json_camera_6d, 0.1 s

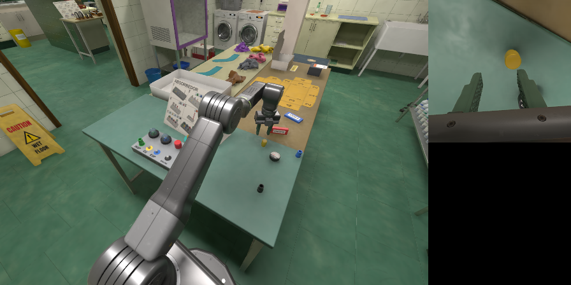R 254 -53 889, 0 71 71, 100 0 0, 45. Base. Head -52 45. Camera 696, 0 -70 -71
{"arm": {"position": [0.254, -0.053, 0.889], "rotation": [-0.002, -0.706, 0.708, 1.000, 0.001, 0.005], "gripper": 0.045}, "base": [0.000, 0.000, 0.000], "head": [-0.908, 0.787]}

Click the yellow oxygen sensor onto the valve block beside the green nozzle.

{"arm": {"position": [0.275, -0.034, 0.909], "rotation": [-0.002, -0.708, 0.706, 1.000, -0.001, 0.001], "gripper": 0.045}, "base": [0.000, 0.000, 0.000], "head": [-0.908, 0.786]}
